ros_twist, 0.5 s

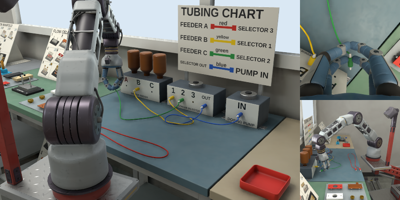R 850 286 65, -17 -8 -98, -39 92 0, 0, tips 18 -4 145, 18 6 145, -18 11 144, -18 -11 144. Base. Camera -270 -540 512, 82 46 -35, 48 -88 -3

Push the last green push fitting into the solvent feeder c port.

twist: {linear: {x: -0.021, y: -0.200, z: 0.013}, angular: {x: 0.00, y: 0.00, z: -0.73}}
gripper: {position: 0.000}
thumb: {thumb_x: 0.000, thumb_y: 0.000, thumb_z: 0.000}
index: {index_x: 0.000, index_y: 0.000, index_z: 0.000}
middle: {middle_x: 0.000, middle_y: 0.000, middle_z: 0.000}
ring: {ring_x: 0.000, ring_y: 0.000, ring_z: 0.000}
cmd_vel: {linear: {x: 0.000, y: 0.000}, angular: {z: 0.000}}
